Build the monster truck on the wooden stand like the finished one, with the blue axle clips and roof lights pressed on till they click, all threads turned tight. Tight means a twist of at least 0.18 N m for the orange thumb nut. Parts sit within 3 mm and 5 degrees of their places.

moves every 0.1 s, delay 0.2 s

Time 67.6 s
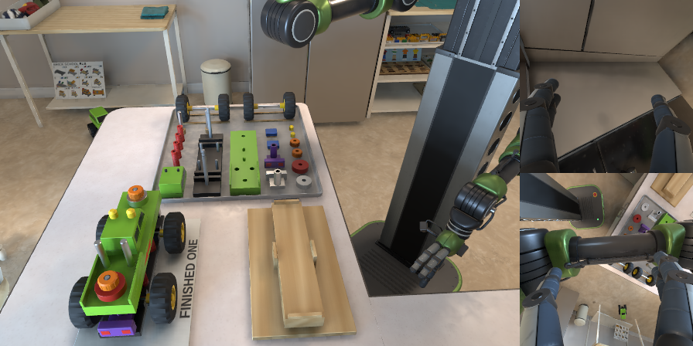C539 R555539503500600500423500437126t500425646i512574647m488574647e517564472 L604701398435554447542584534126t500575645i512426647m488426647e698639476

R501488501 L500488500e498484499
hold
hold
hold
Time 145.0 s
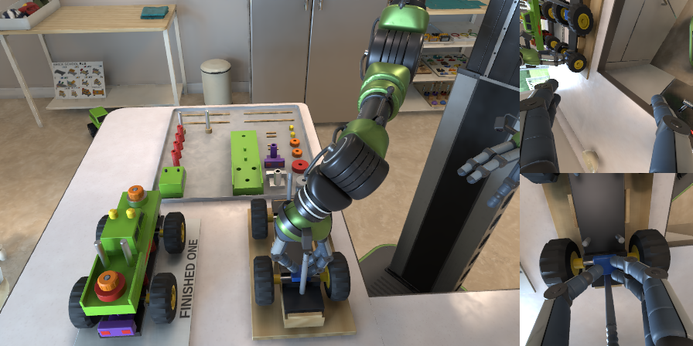C539 R519639360504600500600496506010t500487644i512514646m488514646e568572439 L607617389434572477568570524126t500575645i512426647m488426647e712577425

R501520504t500497502
Rt500503499i500496499m500496499
Rt500509497i500491497m500491497
Rt500514494i500487495m500487495
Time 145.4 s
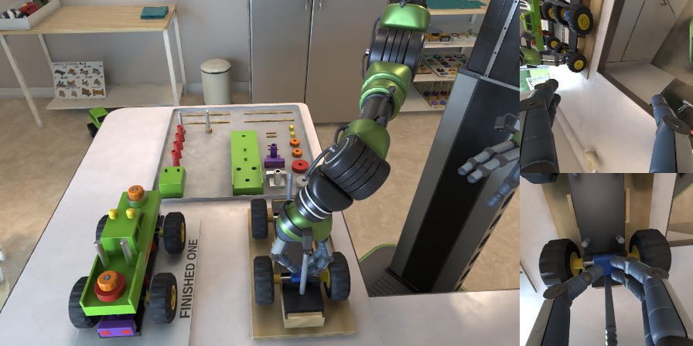C539 R519640360503600499600497505010t500487644i512514646m488514646e568572439 L607617389434572477568570524126t500575645i512426647m488426647e712577425

R501519504t500517492i500484494m500484494
hold
Rt500486506i500508505m500507505
R494513503t500485507i500510506m500510506
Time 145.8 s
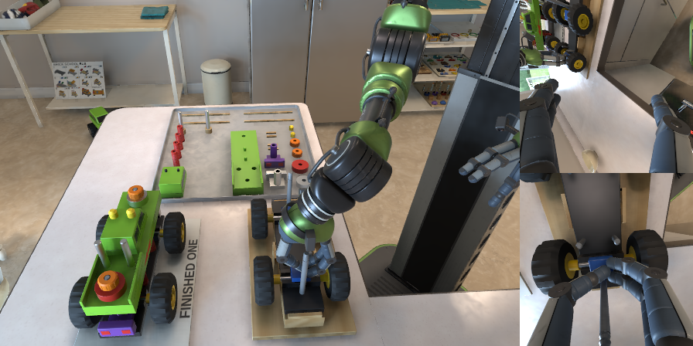C539 R521641360505600500600495506000t500499639i512507642m488507642e568573439 L608617389434572477568570524126t500575645i512426647m488426647e712577425

R496505502i500512507m500512507
R499496502501500500500t500487506i500511507m500511507
R501484503t500487506i500511506m500511506
R499473506t500484504i500514504m500514504
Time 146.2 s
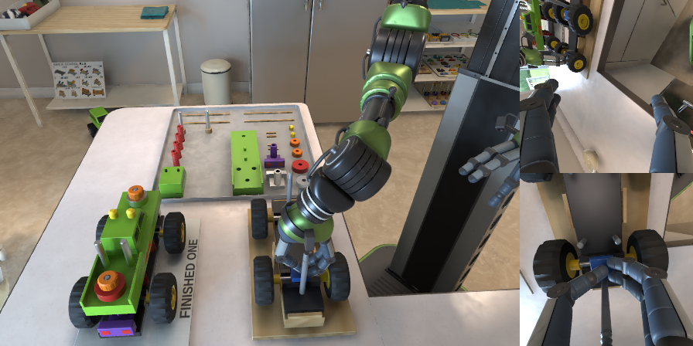C539 R520640360504600500600496506000t500493642i512510644m488510644e568573439 L607617389434572477568570524126t500575645i512426647m488426647e712577425

R489466519500502500500t500489501i500509500m500510500
R478468535500503500500t500497499i500502498m500502498
R467481548500504500500i500498497m500498497
R461494553500504500500i500497498m500497498
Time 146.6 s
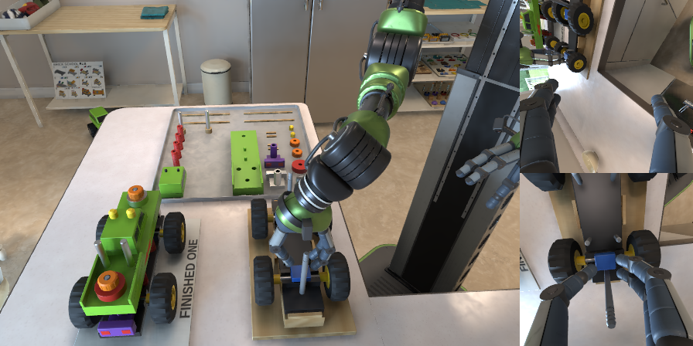C539 R518633361504600500600495505030t500476647i512524649m488524649e569575441 L606618388435572477568569524126t500575645i512426647m488426647e712577425

R458502555500505500500t500502499
R458504554500505500500
R458504555500505500500
R460504555501505500500
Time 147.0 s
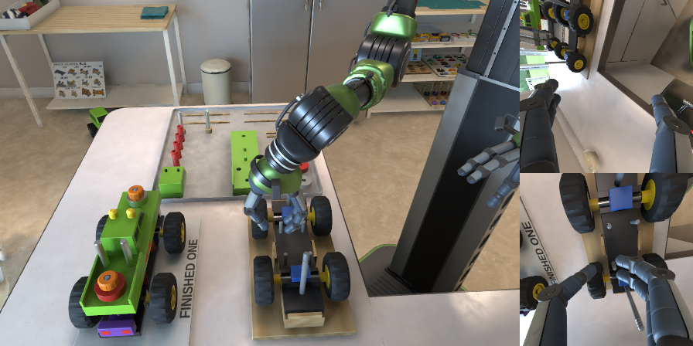C539 R506629378505600500600495500027t500477646i512521647m488521647e566580452 L607617389434572477568569524126t500575645i512426647m488426647e712577425

R460504556501505500500
R460503555500505500500
R459504555500505500500
R459504555500505500500
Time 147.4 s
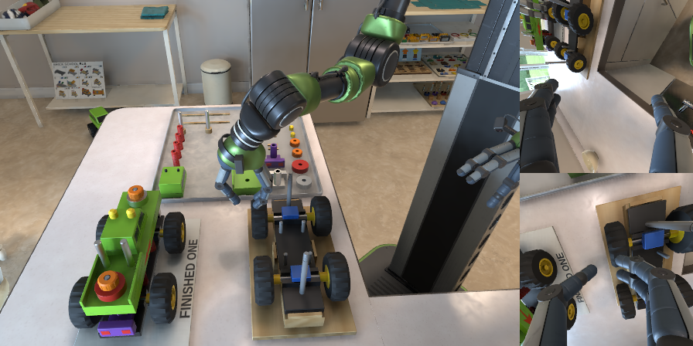C539 R491630397505600500600495494026t500478645i512521647m488521647e563583460 L607618389434572477568569524126t500575645i512426647m488426647e712577425

R459504555500505501500
R459504555500505501500
R459504554501505501500
R459503554501505500500
